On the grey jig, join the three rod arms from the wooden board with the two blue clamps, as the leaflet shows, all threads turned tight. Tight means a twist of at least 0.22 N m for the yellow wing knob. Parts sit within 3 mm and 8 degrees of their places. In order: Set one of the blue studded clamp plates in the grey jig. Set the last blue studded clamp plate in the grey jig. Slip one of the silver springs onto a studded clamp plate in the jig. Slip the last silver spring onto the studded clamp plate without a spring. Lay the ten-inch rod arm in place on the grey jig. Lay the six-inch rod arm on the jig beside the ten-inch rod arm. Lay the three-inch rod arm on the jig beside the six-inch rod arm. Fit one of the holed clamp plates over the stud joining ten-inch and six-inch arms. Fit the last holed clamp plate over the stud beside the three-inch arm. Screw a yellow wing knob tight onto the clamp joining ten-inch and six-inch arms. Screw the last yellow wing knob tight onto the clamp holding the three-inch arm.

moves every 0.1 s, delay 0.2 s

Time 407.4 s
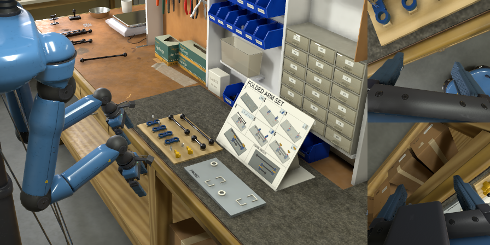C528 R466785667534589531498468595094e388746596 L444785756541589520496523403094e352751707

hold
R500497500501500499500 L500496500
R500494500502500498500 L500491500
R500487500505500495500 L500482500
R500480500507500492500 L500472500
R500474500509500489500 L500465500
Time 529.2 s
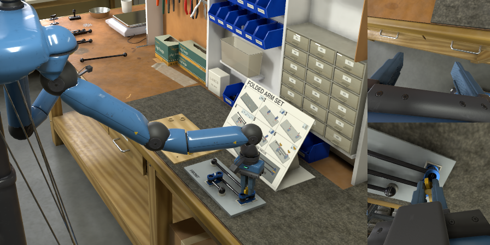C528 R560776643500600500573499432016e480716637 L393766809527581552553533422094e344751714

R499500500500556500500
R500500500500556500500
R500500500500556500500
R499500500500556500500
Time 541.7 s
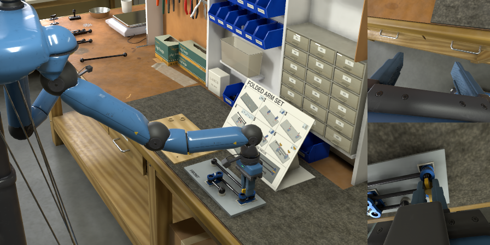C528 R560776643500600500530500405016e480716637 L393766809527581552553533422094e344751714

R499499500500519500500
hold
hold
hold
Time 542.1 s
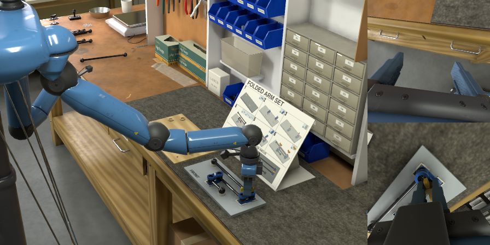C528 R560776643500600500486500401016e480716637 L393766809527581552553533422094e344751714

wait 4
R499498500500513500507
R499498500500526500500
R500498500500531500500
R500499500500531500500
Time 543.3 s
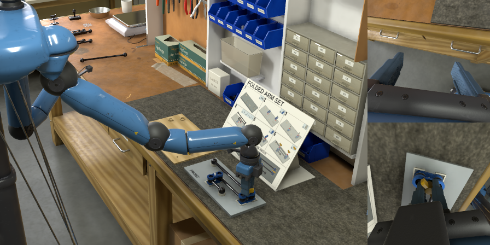C528 R560776643500600500432500427016e480715637 L393766809527581552553533422094e344751714

R500499500499531500500
R500499500500532500500
R500499500500532500500
R499499500500529500500
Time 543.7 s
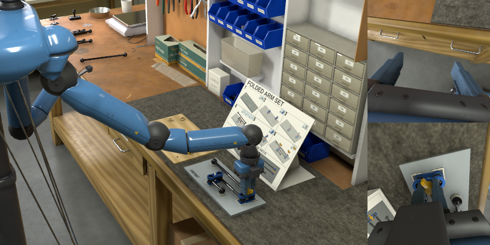C528 R560776643499600500408499460016e480715637 L393766809527581552553533422094e344751714

R499499500500519500507
R500499500500510500507
R500499500500506500507
hold
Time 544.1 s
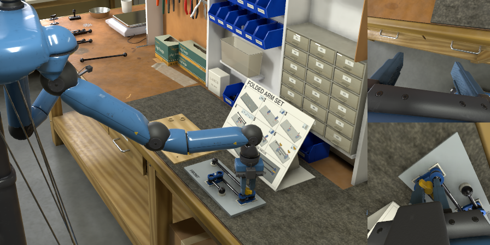C528 R560776643500600500400500494020e480715637 L393766809527581552553533422094e344751714

R500499500499505500507
R500499500500504500507
R500499500500503500500
R500499500500503500507
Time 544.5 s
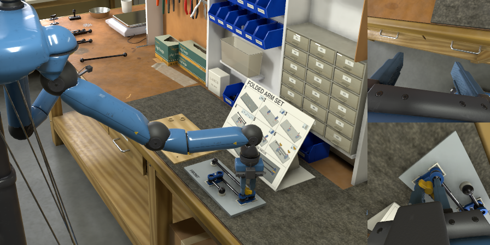C528 R560776643499600500400499497022e480715637 L393766809527581552553533422094e344751714

hold
hold
R500499500500502500533
hold
hold
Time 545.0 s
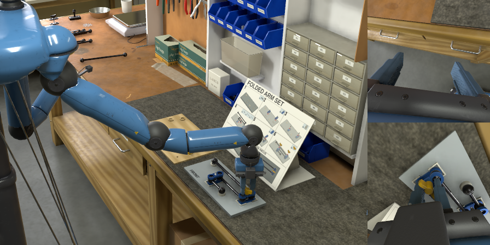C528 R560776643499600500400499498022e480715637 L393766809527581552553533422094e344751714

hold
hold
hold
hold
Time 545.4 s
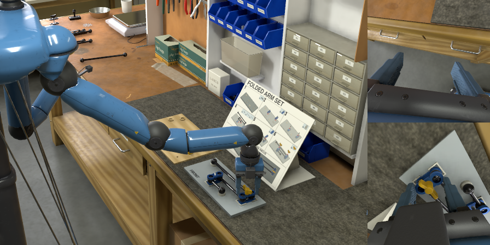C528 R560776643499600500400499499055e480715637 L393766809527581552553533422094e344751714

R499493500
R499486500500500500503
R499482500
R499481502500498499500
R495485510501492496500
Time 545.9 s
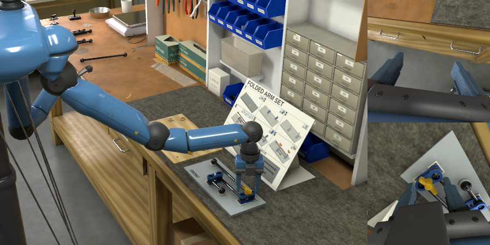C528 R560771643500600500400500499058e480715637 L393766809527581552553533422094e344751714

R489491520502486494500
R484495530502480490500
R481497536502475487500
R479498539501472486500
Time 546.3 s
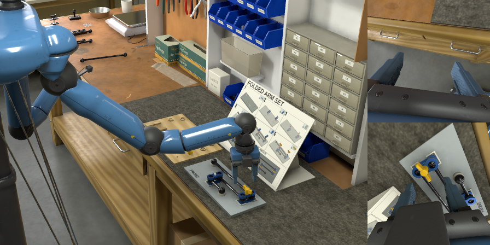C528 R557767649507600503402507484058e476721639 L393766809527581552553533422094e344751714

R479499541500472486500
R478500541498472487500
R477500541496471489500
R476500542494471491500
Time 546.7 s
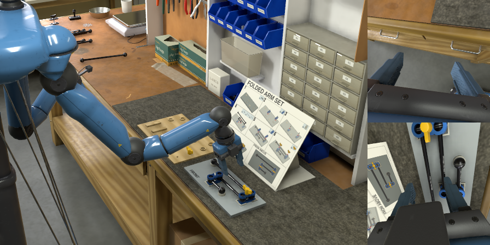C528 R546766669527596511424528441058e457736644 L393766809527581552553533422094e344751714

R475500543492471493500
R474500543490471495500
R473500542490471498500
R473500541489471502500
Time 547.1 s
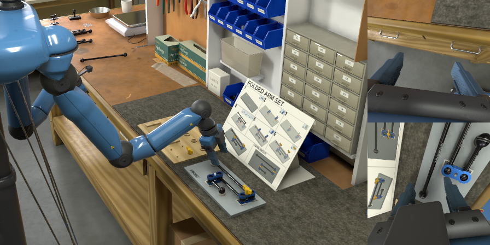C528 R535766688533594513461526411058e448740650 L393766809527581552553533422094e344751714

R473500540489471504500
R473501539489472507500
R473502537489473510500
R473505537491473511500
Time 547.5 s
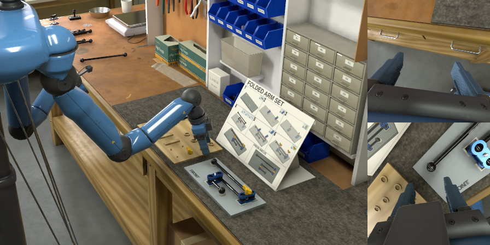C528 R524766703525596510498511401058e447739656 L393766809527581552553533422094e344751714

R474509536492473511500
R478517529494477510500
R483524522496483508500
R490522512498491505500
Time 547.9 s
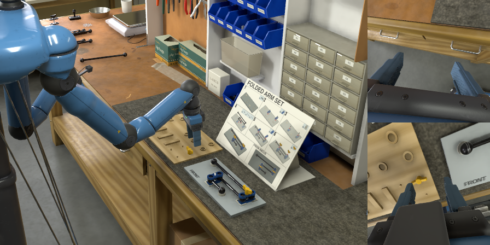C528 R513769719507600502537499407058e450733667 L393766809527581552553533422094e344751714

R497515504500497502500
R500508501
hold
hold
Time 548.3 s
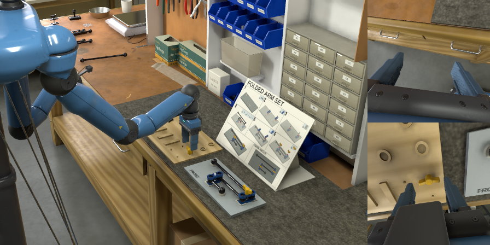C528 R509778724500600499548500413058e451730671 L393766809527581552553533422094e344751714

R500500500
R500501500
R500504500
R500508499
R499512499
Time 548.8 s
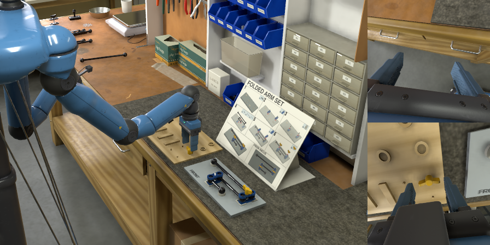C528 R509779724500600500548500412058e451731671 L393766809527581552553533422094e344751714

R499515499
R500512500
R500507500
R500503500
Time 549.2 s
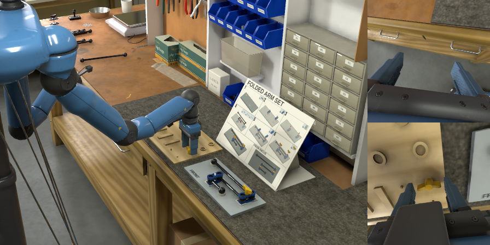C528 R509784724500600500548500412058e450731670 L393766809527581552553533422094e344751714

hold
R500500500
R500500500500499500460
R500500500500499500460
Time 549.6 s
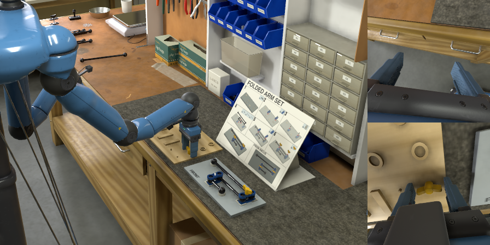C528 R509786724500600500548500412058e450731670 L393766809527581552553533422094e344751714

R500499500500500500460
hold
hold
R500500500500500500460
